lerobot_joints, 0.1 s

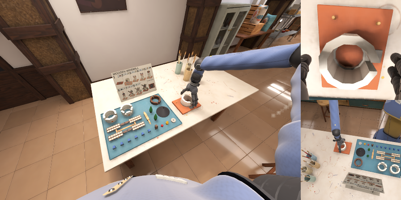R joints 101 47 -125 95 -63 5 -67, 781 -400 78, 0 0 -100, -91 -41 0, 152, tips 0 -92 177, 15 90 178, -15 90 178. Torso joints 728. Base. Head -3 47. Camera 137 -11 783, 68 -3 -74, -5 -100 0
{"j1.pos": 101.4, "j2.pos": 47.2, "j3.pos": -125.2, "j4.pos": 95.0, "j5.pos": -62.7, "j6.pos": 5.2, "j7.pos": -67.2, "grip.pos": 100, "thumb_x.pos": 0.0, "thumb_y.pos": -92.1, "thumb_z.pos": 176.6, "index_x.pos": 15.2, "index_y.pos": 90.0, "index_z.pos": 177.9, "middle_x.pos": -15.2, "middle_y.pos": 90.1, "middle_z.pos": 177.9, "t1.pos": 727.6, "forward.pos": 0.0, "left.pos": 0.0, "turn_left.pos": 0.0, "pan.pos": -2.7, "tilt.pos": 47.1}

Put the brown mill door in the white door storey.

{"j1.pos": 102.4, "j2.pos": 47.6, "j3.pos": -124.9, "j4.pos": 95.5, "j5.pos": -63.7, "j6.pos": 5.6, "j7.pos": -67.1, "grip.pos": 100, "thumb_x.pos": 0.0, "thumb_y.pos": -92.7, "thumb_z.pos": 176.4, "index_x.pos": 15.2, "index_y.pos": 90.6, "index_z.pos": 177.6, "middle_x.pos": -15.2, "middle_y.pos": 90.7, "middle_z.pos": 177.6, "t1.pos": 727.6, "forward.pos": 0.0, "left.pos": 0.0, "turn_left.pos": 0.0, "pan.pos": -2.6, "tilt.pos": 47.0}
